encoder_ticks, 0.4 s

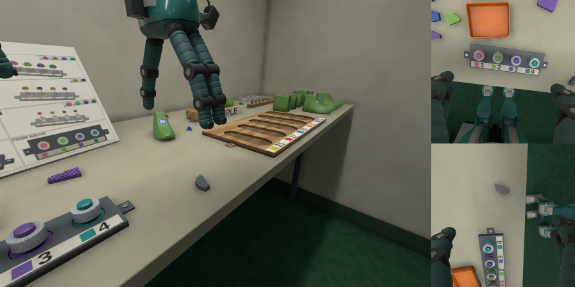R joints 84 80 -58 125 100 -94 -110, 374 -243 1007, 0 -1 -100, -100 7 0, 126, tips 0 -75 146, 12 74 147, -12 74 147. L joints 107 33 -64 89 -82 101 -10, 439 -19 1063, 0 0 -100, 0 -100 0, 126, tips 0 75 145, 12 -74 147, -12 -74 147. Torso joints 468. Base. Head -52 22. Camera 165 -73 1056, 58 -73 -37, -78 -62 0
3007,2953,1391,3471,3191,981,795,126,0,-75,146,12,74,147,-12,74,147,3263,2421,1318,3059,1118,3195,1938,126,0,75,145,12,-74,147,-12,-74,147,468,0,0,2048,1461,2298

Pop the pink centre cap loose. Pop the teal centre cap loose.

3009,2913,1380,3459,3169,982,818,102,0,-59,145,12,57,146,-12,57,146,3246,2438,1303,3081,1110,3176,2111,101,0,59,146,12,-56,147,-12,-56,147,468,0,0,2048,1461,2298
